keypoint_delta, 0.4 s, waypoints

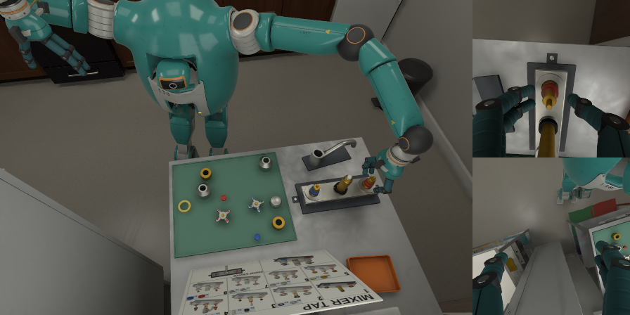R -484 489 572, 0 100 0, 99 0 -13, 126, tips 0 -75 146, 12 74 147, -12 74 147. L 430 785 371, -1 100 2, 14 2 -99, 47, tips 0 33 145, 12 -32 147, -12 -31 146. Base. Camera 877, -1 86 50, 100 1 0

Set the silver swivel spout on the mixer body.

R500500500 L488481509495500495507500505t500500500i500499500m500500500 B500500500
